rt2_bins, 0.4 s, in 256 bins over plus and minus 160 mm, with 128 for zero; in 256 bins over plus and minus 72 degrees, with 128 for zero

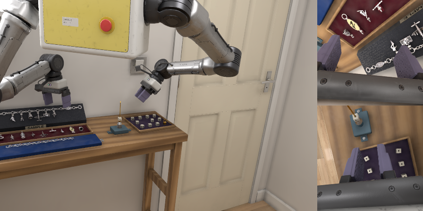R 388 -58 150, -38 52 -76, 81 59 0, 27. L 202 258 133, 2 -11 -99, 28 96 -10, 94. Base. Camera -922 -379 567, 93 16 -32, 20 -98 8

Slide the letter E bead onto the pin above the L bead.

0 179 90 90 128 129 122 183 128 128 128 128 128 128 0 128 128 128
